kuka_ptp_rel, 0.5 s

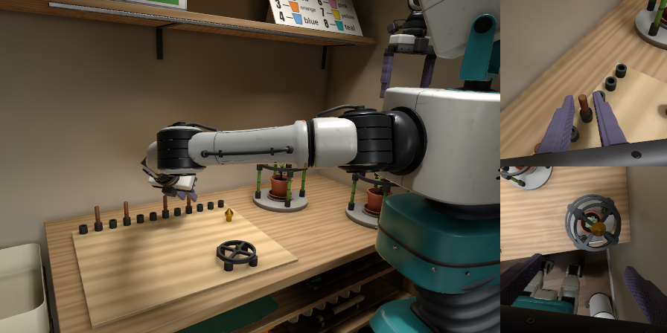R joints 140 26 -109 76 132 -106 48, 440 -160 431, 0 0 -100, 0 -100 0, 128. L joints 72 68 -93 64 -39 36 -67, 628 462 68, 66 -39 -65, -51 -86 0, 29. Torso joints 394. Base. Camera -413 571 483, 92 -28 -28, -28 -96 5

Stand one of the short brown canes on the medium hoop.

R: PTP_REL {A1 -0.03, A2 -0.03, A3 -0.01, A4 -0.06, A5 -0.01, A6 -0.01, A7 -0.03}
L: PTP_REL {A1 -0.53, A2 -0.49, A3 0.29, A4 -0.29, A5 0.26, A6 -0.65, A7 -0.62}
L: GRIP(0.4)
